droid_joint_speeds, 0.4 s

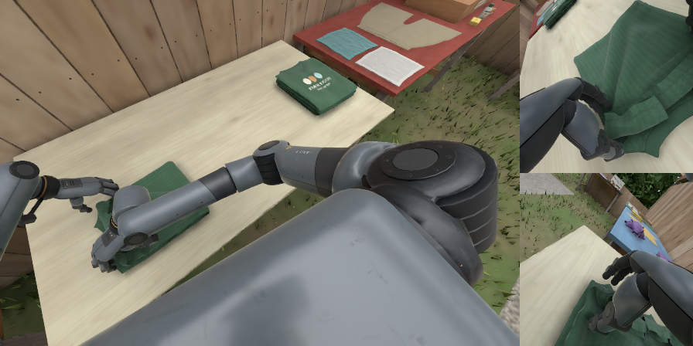R joints 50 4 -78 86 59 -44 -15, 352 280 849, -2 14 -99, -15 98 14, 69, tips 17 4 124, 27 89 125, 6 89 125, -16 90 121. L joints 28 52 -29 83 83 -76 -65, 561 320 851, -2 17 -99, -15 97 17, 64, tips 17 -7 123, 27 -87 125, 6 -87 125, -16 -87 121. Torso joints 713. Base. Camera 107 -32 1450, 42 -24 -87, -50 -87 0

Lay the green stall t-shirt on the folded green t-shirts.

[0.03, -0.11, 0.00, -0.13, 0.02, 0.01, -0.01, 0.28, 0.000, 0.000, 0.000, 0.000, 0.000, 0.000, 0.000, 0.000, 0.000, 0.000, 0.000, 0.000, -0.04, 0.04, 0.03, -0.01, 0.03, -0.01, -0.06, 0.33, 0.000, 0.000, 0.000, 0.000, 0.000, 0.000, 0.000, 0.000, 0.000, 0.000, 0.000, 0.000, 0.000, 0.000, 0.000, 0.000]
